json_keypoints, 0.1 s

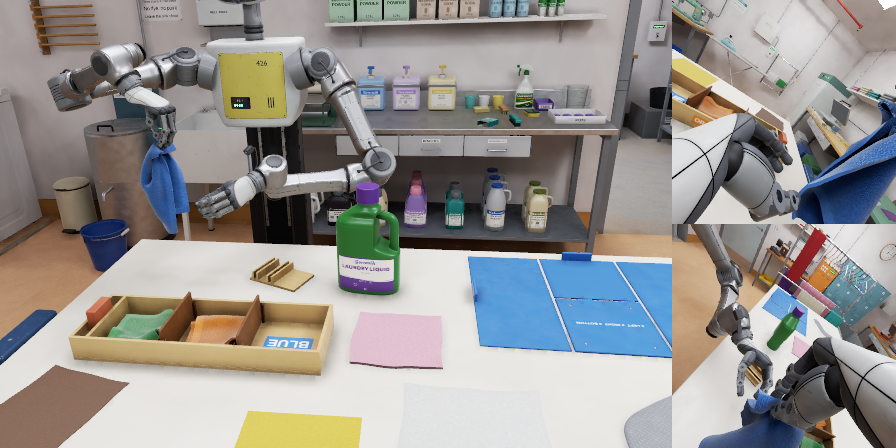R 578 -123 383, 0 0 -100, 15 99 0, 0, tips 17 39 135, 25 55 135, 7 56 137, -11 52 132. L 574 -43 206, 21 -93 -31, -98 -22 0, 32, tips 15 -26 134, 25 -75 135, 7 -74 135, -11 -75 131. Base. Camera 1940 532 746, -91 -14 -40, -13 99 -4
{"right": {"points": [578.3, -123.5, 502.9, 576.4, -133.4, 382.9, 579.4, -113.6, 382.9], "thumb": [16.6, 39.5, 135.0], "index": [24.9, 54.7, 135.4], "middle": [7.2, 55.8, 136.9], "ring": [-10.9, 51.9, 131.7]}, "left": {"points": [549.3, 68.2, 242.9, 548.8, -48.9, 206.0, 599.5, -37.7, 206.1], "thumb": [14.6, -26.4, 134.4], "index": [25.0, -75.0, 135.4], "middle": [6.7, -74.2, 135.4], "ring": [-11.3, -75.3, 131.4]}, "base": [0.0, 0.0, 0.000]}

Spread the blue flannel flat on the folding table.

{"right": {"points": [578.3, -123.5, 502.9, 576.4, -133.5, 382.9, 579.4, -113.7, 382.9], "thumb": [19.5, 63.8, 125.1], "index": [21.6, 43.8, 130.6], "middle": [6.0, 46.0, 132.4], "ring": [-10.9, 52.5, 131.6]}, "left": {"points": [549.3, 68.3, 242.9, 548.7, -48.8, 206.1, 599.5, -37.6, 206.2], "thumb": [14.7, -26.3, 134.4], "middle": [6.6, -74.5, 135.5]}, "base": [0.0, -0.1, 0.000]}
